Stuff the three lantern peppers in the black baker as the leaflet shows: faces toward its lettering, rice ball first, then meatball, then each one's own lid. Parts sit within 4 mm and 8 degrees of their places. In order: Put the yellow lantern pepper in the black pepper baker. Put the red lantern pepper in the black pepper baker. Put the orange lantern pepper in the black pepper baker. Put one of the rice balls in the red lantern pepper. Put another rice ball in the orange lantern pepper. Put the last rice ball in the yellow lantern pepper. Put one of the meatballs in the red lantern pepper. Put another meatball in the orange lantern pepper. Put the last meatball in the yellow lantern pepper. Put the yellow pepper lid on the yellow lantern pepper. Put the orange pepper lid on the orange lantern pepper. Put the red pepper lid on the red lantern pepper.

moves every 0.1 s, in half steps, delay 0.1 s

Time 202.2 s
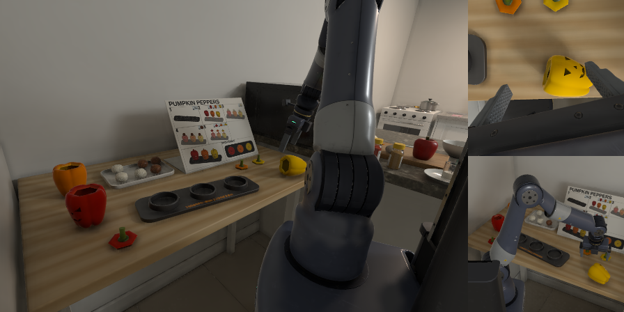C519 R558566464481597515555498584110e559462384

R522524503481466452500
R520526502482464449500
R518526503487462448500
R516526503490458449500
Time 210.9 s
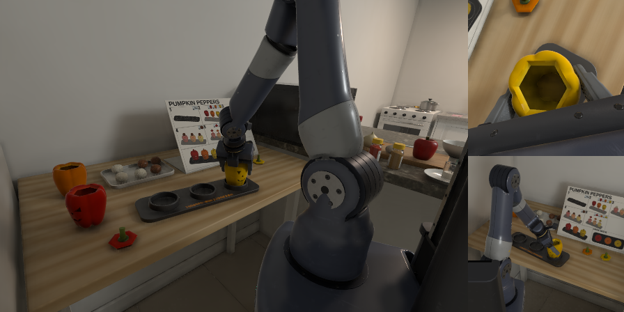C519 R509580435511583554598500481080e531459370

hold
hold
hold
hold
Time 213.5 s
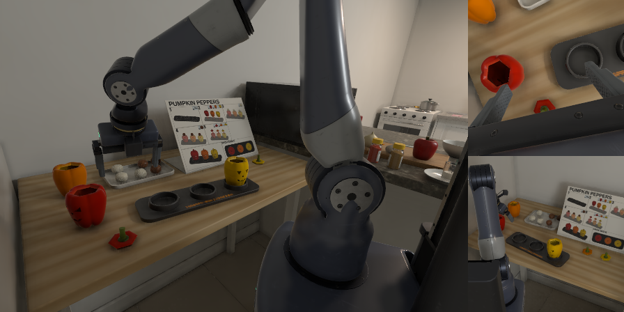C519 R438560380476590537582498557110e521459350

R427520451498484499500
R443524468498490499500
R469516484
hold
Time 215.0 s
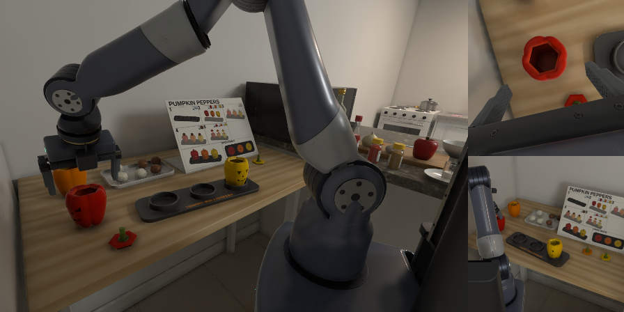C519 R421564369473591532575498566110e508465347

R476558532
R479554527
R487546521
R491540516
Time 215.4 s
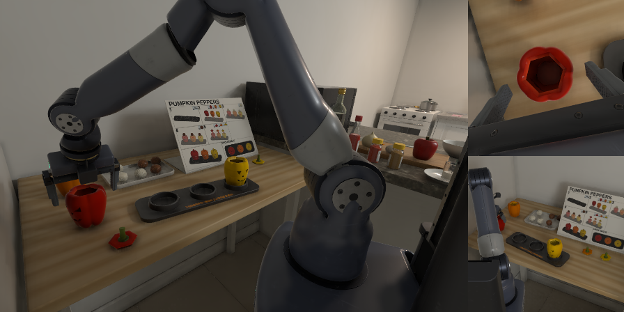C519 R416576375474591532575498566110e499471350

R493528510
R495522509
R498512506
hold
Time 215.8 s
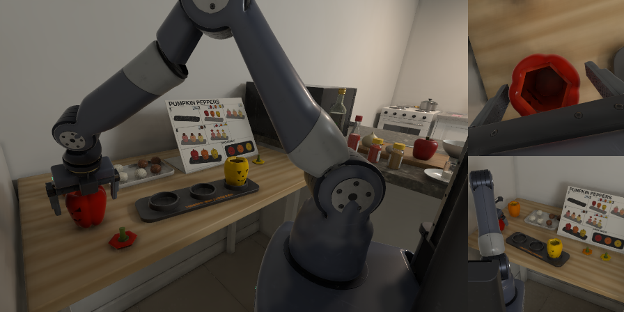C519 R414583378474591532575498566110e494475352

hold
hold
hold
R502498501500500500463
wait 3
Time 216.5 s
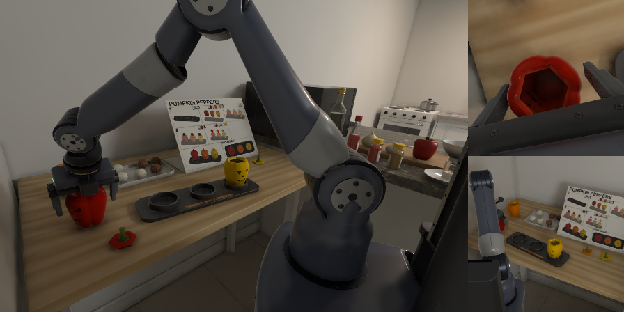C519 R413584378474591532575498566101e494475352

hold
hold
hold
hold
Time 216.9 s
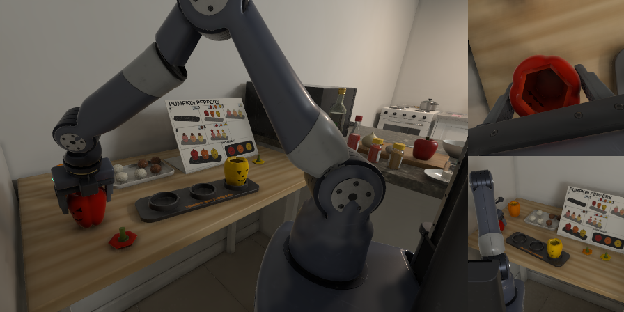C519 R413584378473591532575498566082e494475352

R504494501500506500500
R506482502500518500500
R507474504500534500500
R511476505500548500500
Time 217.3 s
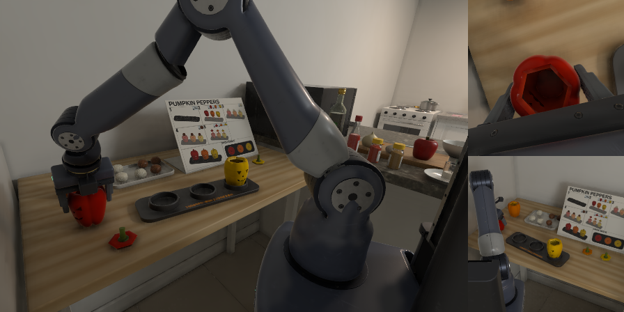C519 R414582378476591534579498561081e494475352

R516480509500556500500
R522482511500562500500
R524484511500566500500
R526486510500566500500
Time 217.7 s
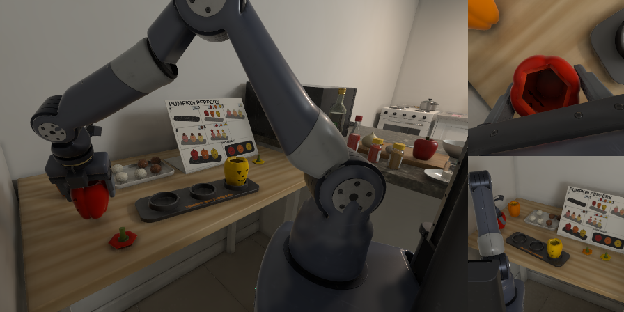C519 R417578380491591541597499524081e492476350

R528488511502568501500
R526490510502568501500
R527490508500568500500
R527492508500568500500
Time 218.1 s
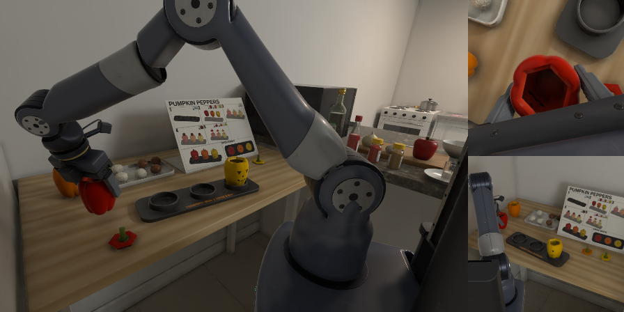C519 R422576382512590541596499473081e489480351

R527492508499568502500
R527492508499568502500
R525490506500566500500
R525492506500568500500
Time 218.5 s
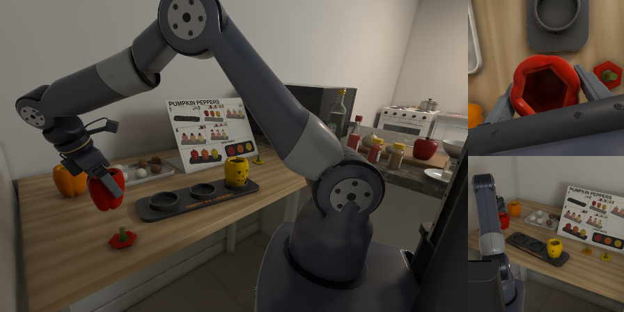C519 R428574384530591530570500429081e486483355

R524494505500568500500
R525494506500568500500
R524492505500566500500
R522492504500566500500
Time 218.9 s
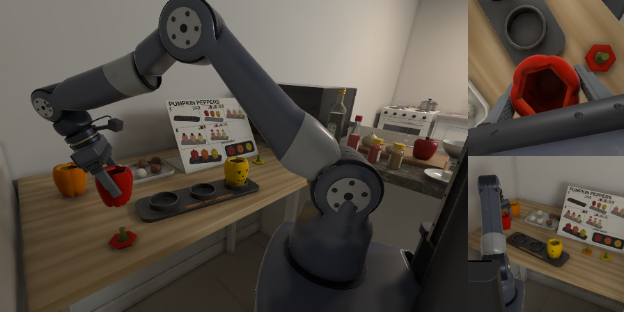C519 R433573385541591511525501403081e485485361

R520494504499568502500
R520494504499570502500
R520494504500568500500
R520494504500568500500
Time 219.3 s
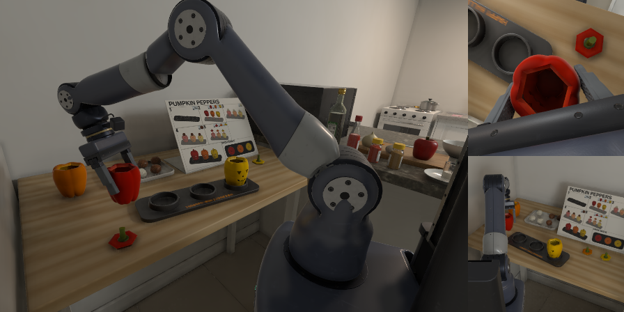C519 R437572385540591490474501403081e487484367

R517494505500566500500
R517494507499566502500
R515496507499568502500
R515494507500568500500
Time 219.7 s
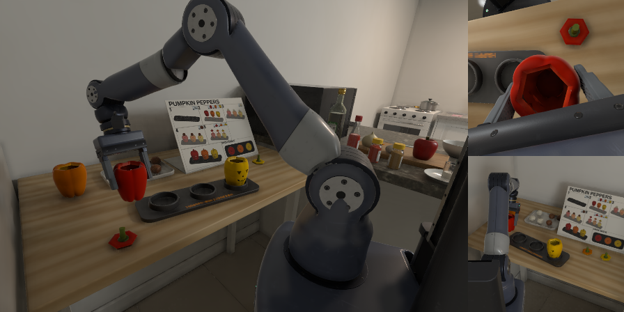C519 R441572386530591472430501429081e493481372

R515494507500566500500
R516494509499568502500
R515496511500568500500
R514496510500566500500
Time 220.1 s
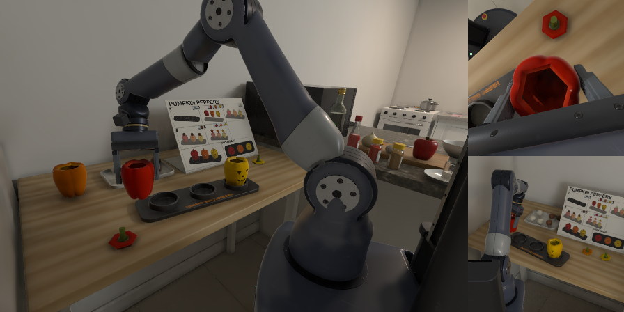C519 R443571388511591461404500474081e501475375

R514496510502566501500
R515496513502566501500
R515496513500568500500
R515496513499568502500
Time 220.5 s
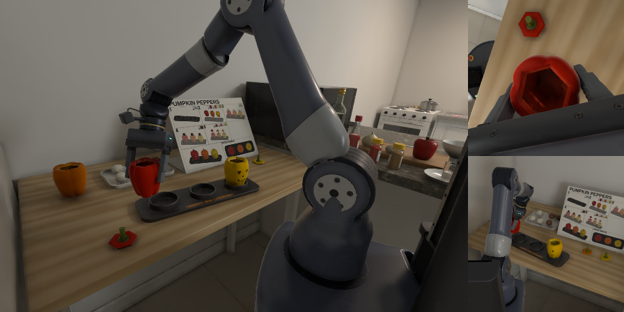C519 R446571390490592461403500525081e510469374

R514496515501566502500
R516498515500568500500
R516500515500566500500
R516502517500568500500
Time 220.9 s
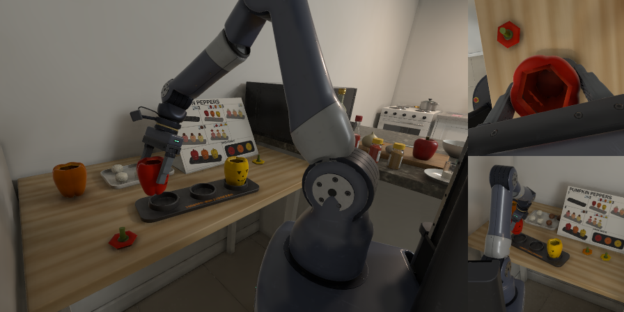C519 R449571394472591471428500569081e519464371

R516502515500564500500
R517504513500560500500
R513508512502554501500
R507510511502548501500
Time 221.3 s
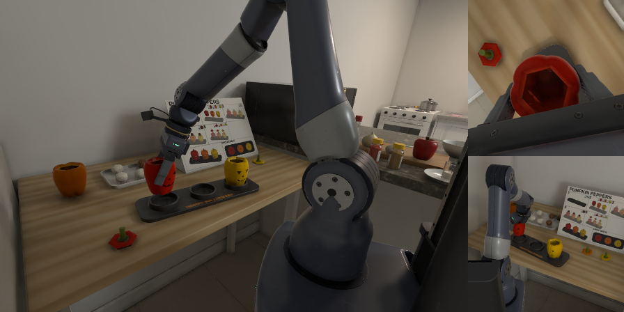C519 R452571397461591488469499595081e525460367

R505506506500532500500
R504502501500514500500
R502500501
hold
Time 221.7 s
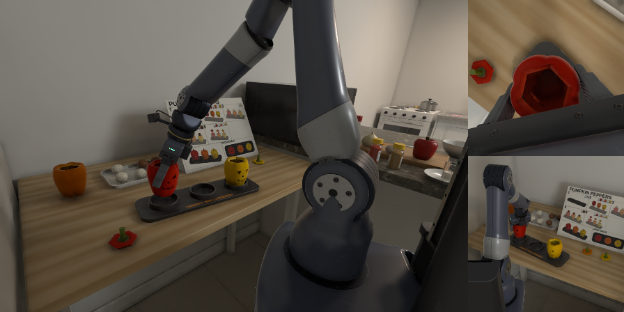C519 R453573398459591499494499600081e526459365

hold
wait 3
R501500498
hold
hold
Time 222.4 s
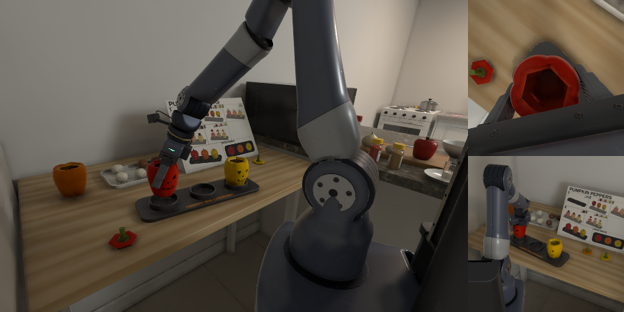C519 R453573398459591499494499600081e526459365

R502498501
R502500501
R501512498
R501524498
R501526498
R500520500
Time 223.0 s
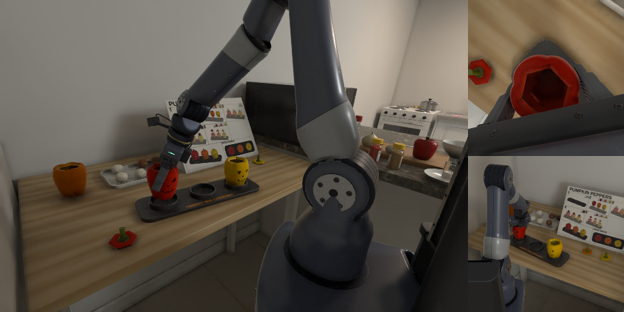C519 R453576398459591499494499600081e524460366

R500516500
R502512501
R502506499
hold
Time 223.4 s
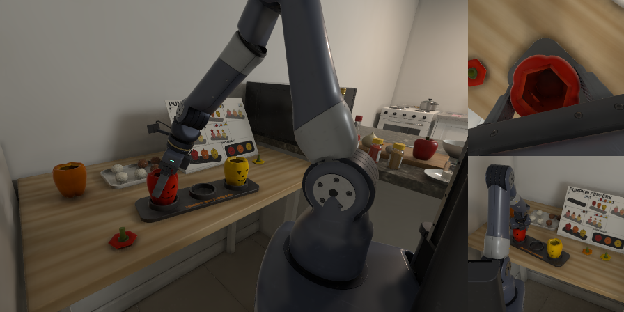C519 R453581398459591499494499600081e521461368

hold
R500500500500500500529
hold
hold
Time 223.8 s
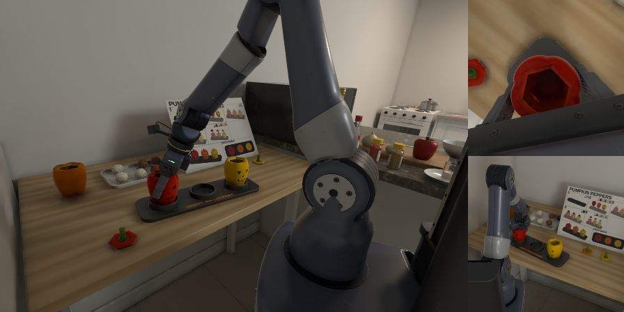C519 R453581398459591499494499600089e521462368

R502498501
hold
hold
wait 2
R502468501
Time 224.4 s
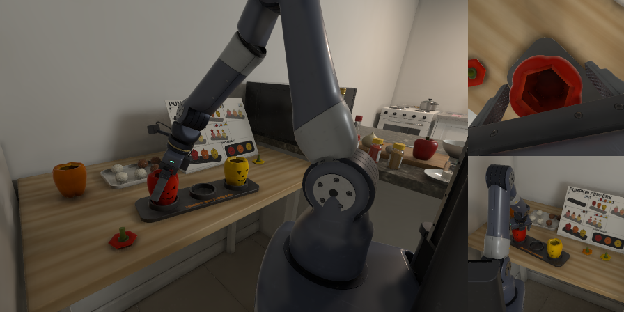C519 R453581398459591499494499600110e521462368

R496436499500498500500
R476428503501494498500
R449438510499490498500
R424456515499486498500
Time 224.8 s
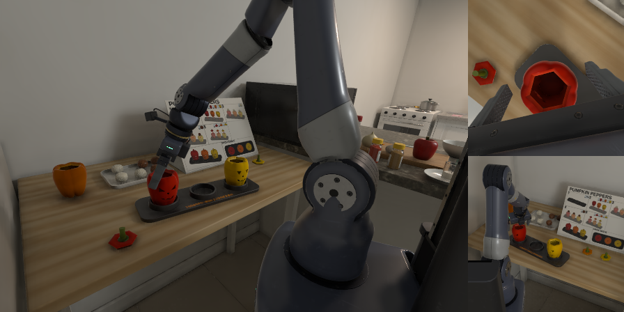C519 R451570398460592498492498600110e526459364

R414472516501484498500
R407482518501484498500
R407486518501486498500
R406490520501486498500
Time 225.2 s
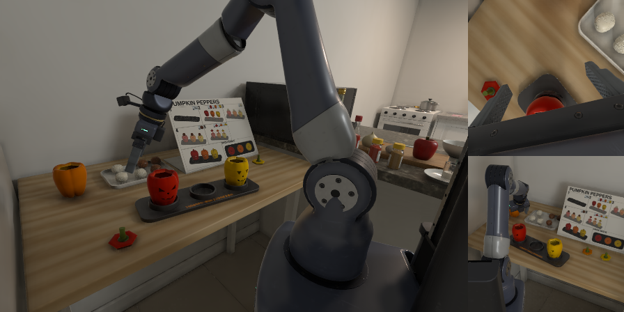C519 R433563402462592494481499598110e516464368

R406490520501486498500
R406492520501486498500
R407494518501486498500
R409498516501486498500
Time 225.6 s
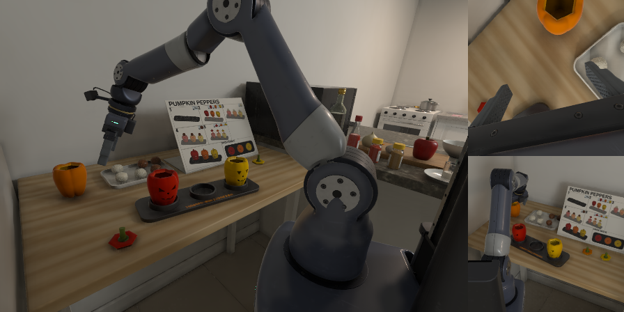C519 R412561406466593490470499595110e501475374

R412502515502488501500
R423510512502490501500
R443514508502492501500
R470510503
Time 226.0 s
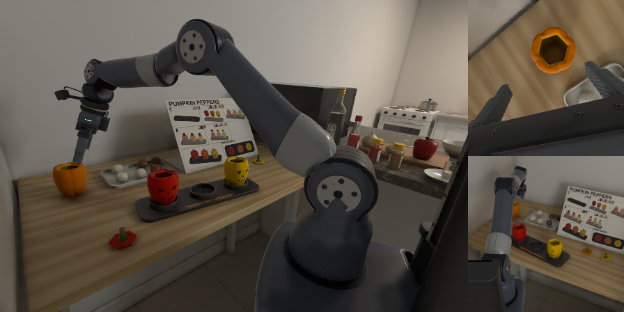C519 R393563410469594488462499592110e486492379

R492502500499498502500
hold
hold
R489526503
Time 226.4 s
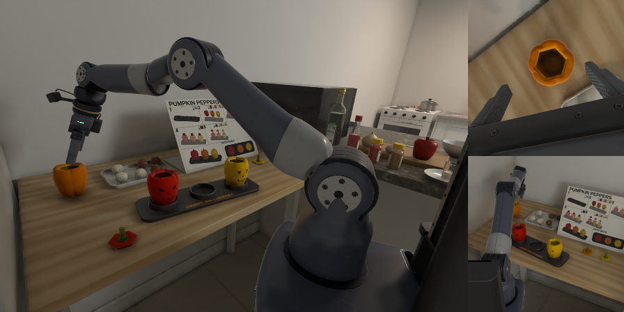C519 R389564410469594487459499591110e482497380

R477554506
R476564503
R482556499
R485546495
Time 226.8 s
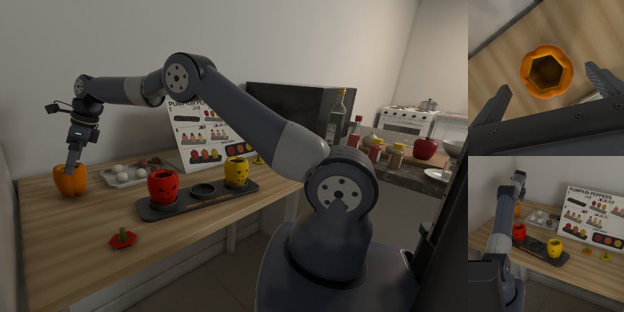C519 R385574411469594487459499591110e478505381

R487540494
R491528495
R495522496
R499512498
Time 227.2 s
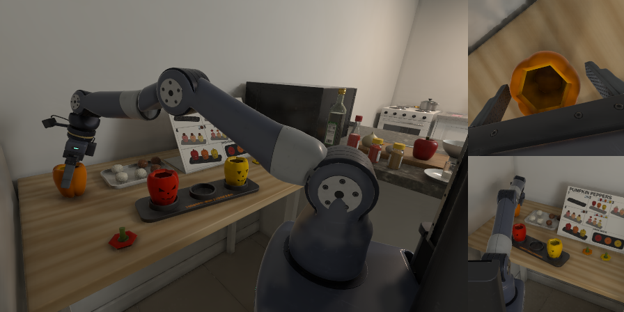C519 R382583410469594487459499591110e475512381

R501502498
hold
hold
R502498501500500500463
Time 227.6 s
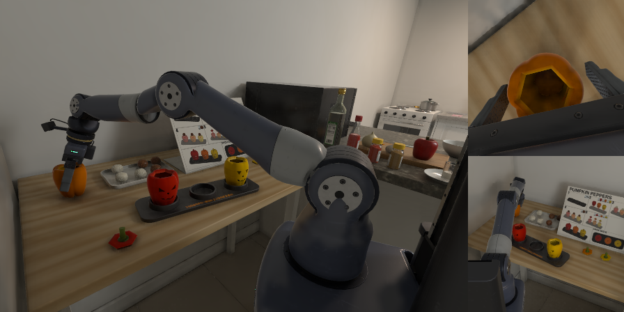C519 R381585409469594487459499591110e475513381

hold
hold
hold
hold
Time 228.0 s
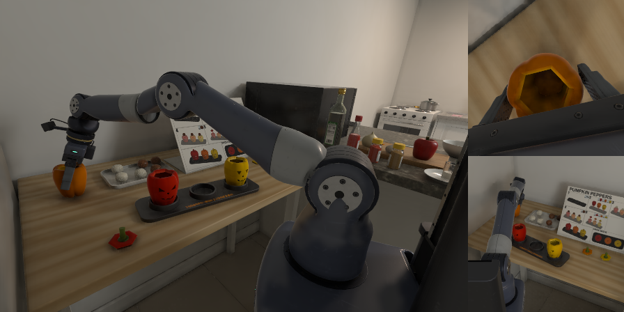C519 R381585409469594487459499591086e475513381

hold
R504496499500498500500
R509480498500488500500
R515460498500474500500
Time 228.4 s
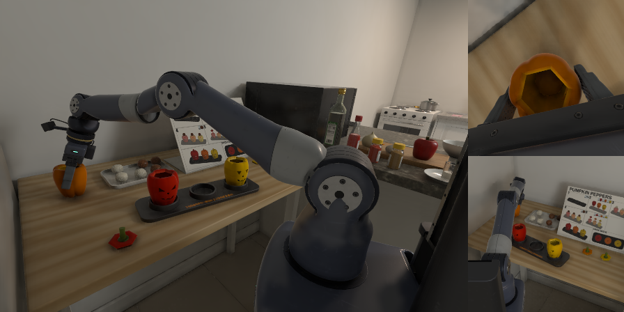C519 R381584409469594486458499591081e475513381

R530454499500460500500
R546456499500448500500
R561460500500440500490
R570464498500436500500
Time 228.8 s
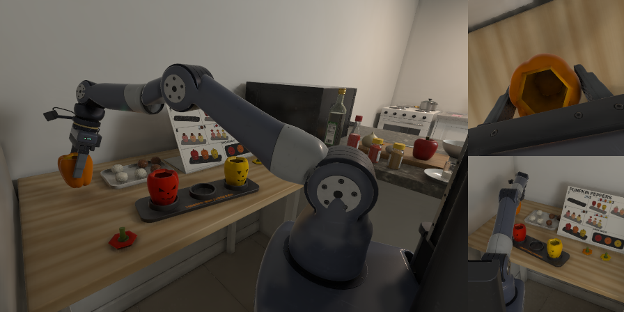C519 R389575409475594477430499572081e477509383

R573466499499434498500
R577466500499432498500
R579468501501430498500
R581470502500430500500
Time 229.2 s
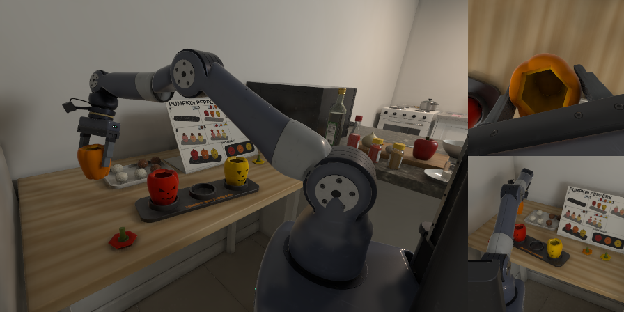C519 R404568409490594468404500529081e482502385

R582470504499430498500
R582470504499430498500
R580472504501432498500
R582470506501430498500
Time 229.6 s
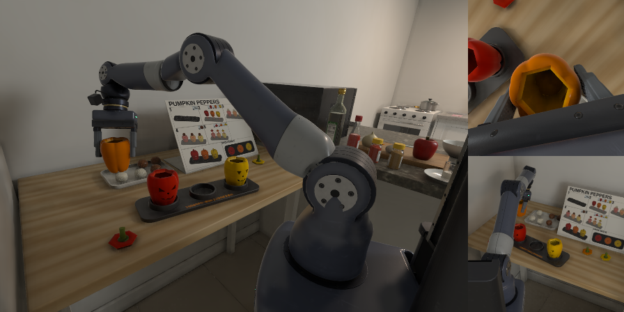C519 R421562409508594467403500476081e487495385

R582470506501432498500
R581472508501432498500
R581470508501432498500
R581470508501430498500
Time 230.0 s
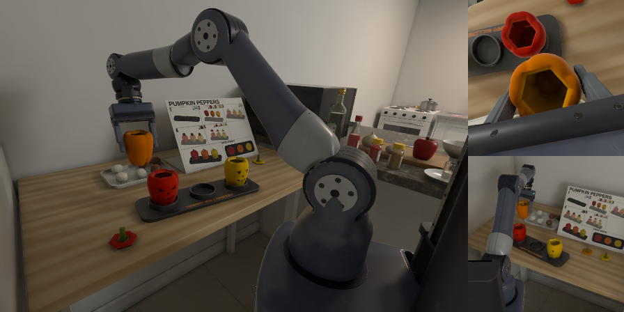C519 R439556411525594475427501431081e494484382

R581470510501432498500
R581470510501432498500
R581474510501432498500
R583478509501430498500
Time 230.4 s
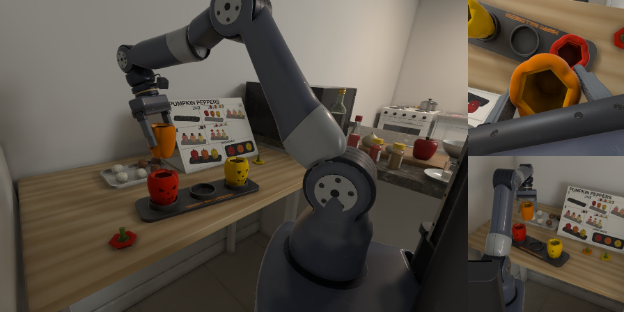C519 R456550413534593490472501404081e504473376

R583490510500432500500
R583504510500432500500
R574526510500430500500
R560544510501432498500
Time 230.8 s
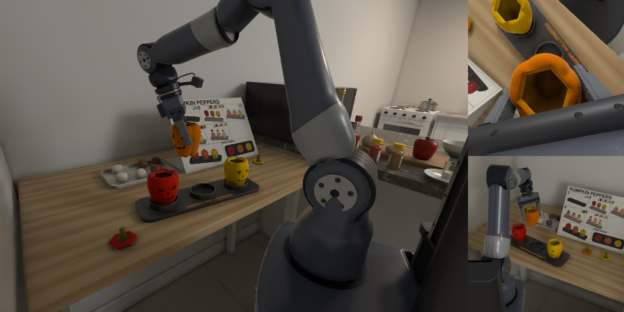C519 R474549415535593508524500403081e518463368

R543558509501432498500
R529564507500432500500
R517564505500436500500
R507558504500440500500
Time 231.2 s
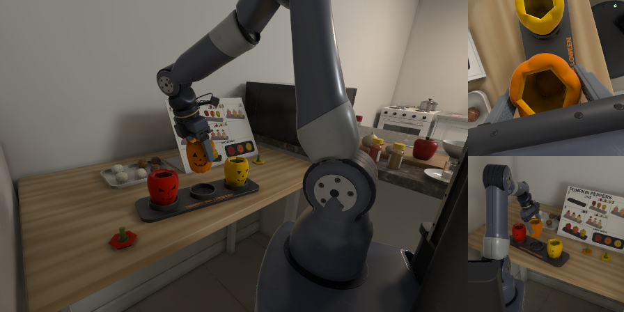C519 R482563416527593524569499427081e525460364

R501552502500448500500
R500544500499456502500
R500524500499474502500
R502504501
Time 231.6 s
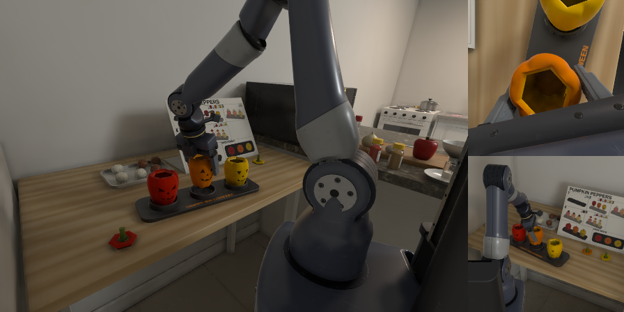C519 R482574417516593532590499457081e524460365

hold
hold
R502512501
R501524502500502500500
R501524502
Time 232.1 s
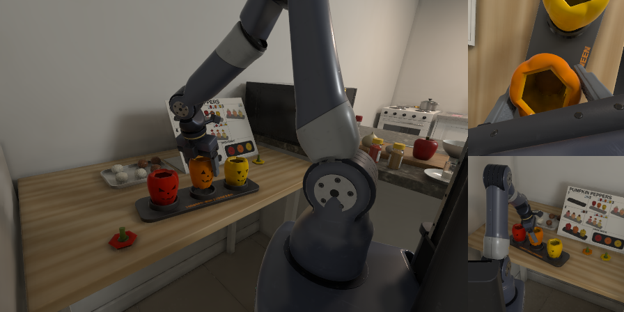C519 R482575417516593532591499458081e523460365

R502520501
R502516499
R502512499
R500506500
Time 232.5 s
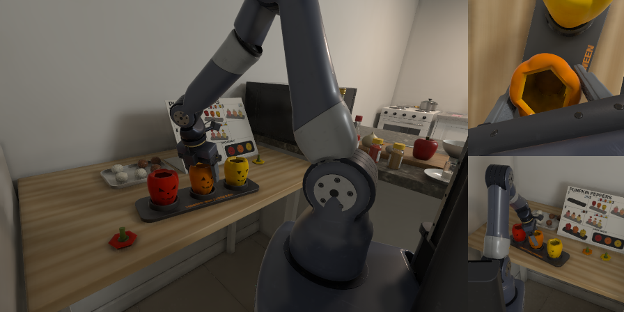C519 R482580417516593532590499457081e520462367

hold
hold
hold
R500500500502500501529
hold
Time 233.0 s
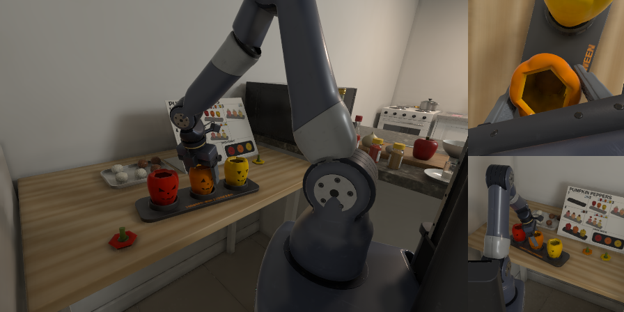C519 R482581417516593532590499457081e520462368

hold
hold
hold
hold
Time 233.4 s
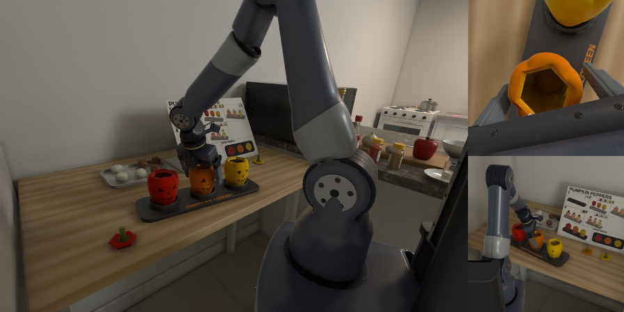C519 R482581417516593533591500457108e520462367

R502480501
R502448501
R502424499
R502412499
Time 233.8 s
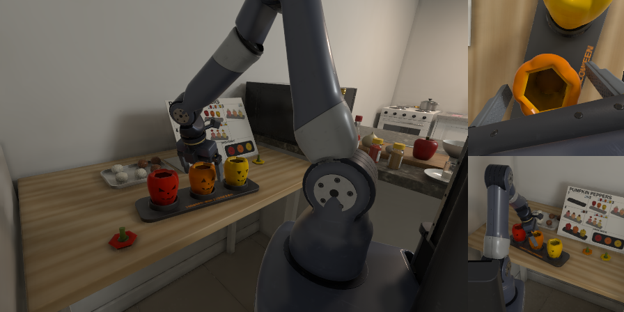C519 R482576417516593533590500457110e523461365

R500430500
R500468500
hold
hold
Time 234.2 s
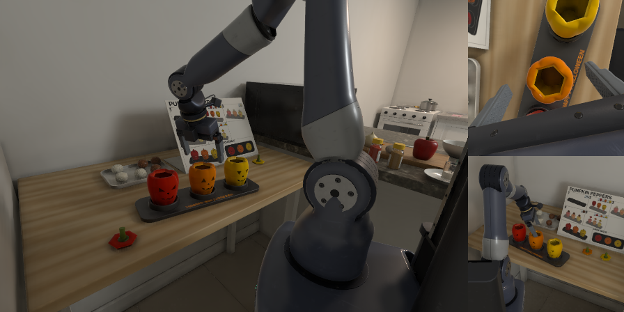C519 R482562417516593533590500457110e530457360

hold
R472496510502486499460
R444496521505470497460
R428502524505464497460
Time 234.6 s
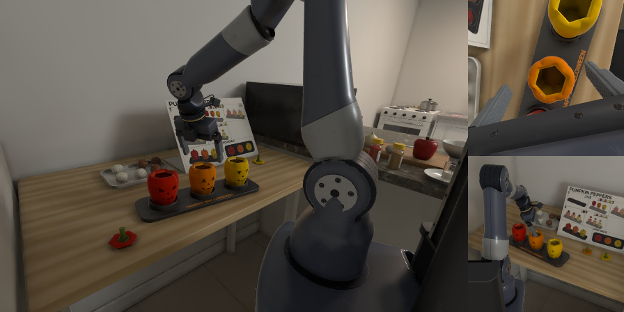C519 R480562418515593534592499461108e529458361

R425506525506464500460
R423510527506462500460
R423512527506462500468
R423512527508464500500
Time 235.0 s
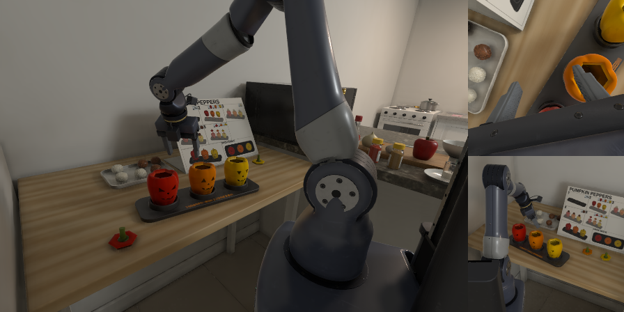C519 R464563424506591541599499488072e520461365

R423512527508464500500
R421514526508462502500
R421516526508464502500
R420518528508464502500
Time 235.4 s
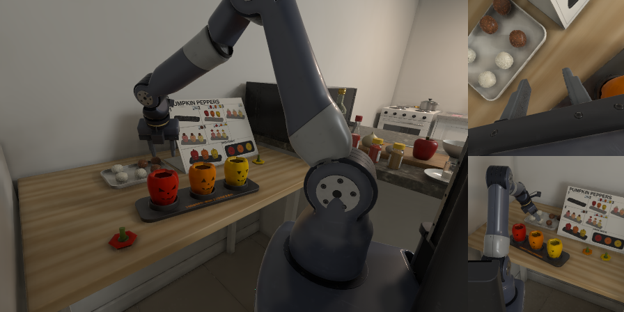C519 R446567430494589546599498516049e511467369

R422522529507464504500
R431526529507466504500
R444528527507472504500
R469516518503484503500
